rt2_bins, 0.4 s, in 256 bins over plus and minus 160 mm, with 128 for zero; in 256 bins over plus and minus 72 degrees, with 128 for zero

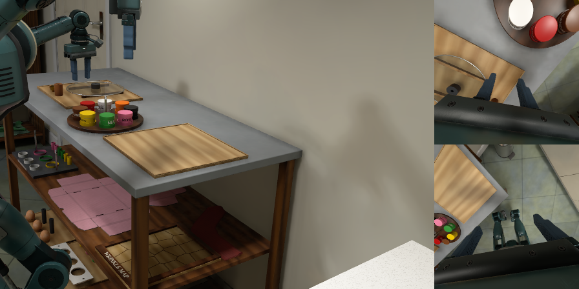R 413 -55 1168, 0 0 -100, 0 -100 0, 110. L 196 639 939, 0 1 -100, -70 -71 0, 45. Base. Camera 476 -1205 1368, 12 93 -35, 99 -11 6

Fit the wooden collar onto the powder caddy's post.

0 128 128 128 128 128 128 0 128 128 128 128 128 128 150 97 175 130
